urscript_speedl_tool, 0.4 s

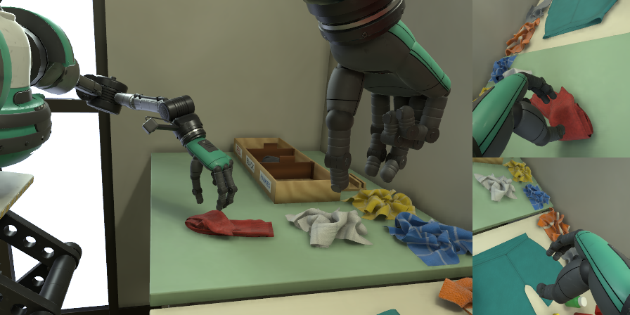R 122 99 339, -1 100 0, 78 0 63, 49, tips 15 15 125, 23 79 126, 6 79 126, -10 40 66, -22 39 59. L -43 311 779, 5 100 -4, -82 6 57, 45, tips 15 -17 124, 24 -77 125, 6 -77 125, -10 -40 66, -21 -39 59. Base. Camera 377, 1 26 97, 100 -4 0

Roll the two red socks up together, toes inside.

speedl(in_tool([0.000, 0.000, 0.000, 0.00, 0.00, 0.00]), a=5) # right
rq_move(124) # right
set_thumb([0.000, 0.000, 0.000]) # right
set_index([0.000, 0.000, 0.000]) # right
set_middle([0.000, 0.000, 0.000]) # right
set_ring([0.000, 0.000, 0.000]) # right
set_little([0.000, 0.000, 0.000]) # right
speedl(in_tool([-0.006, -0.006, 0.024, -0.10, 0.01, 0.00]), a=5) # left
rq_move(134) # left
set_thumb([0.000, 0.000, 0.000]) # left
set_index([0.000, 0.000, 0.000]) # left
set_middle([0.000, 0.000, 0.000]) # left
set_ring([0.000, 0.000, 0.000]) # left
set_little([0.000, 0.000, 0.000]) # left
set_base([0.000, 0.000, 0.000])
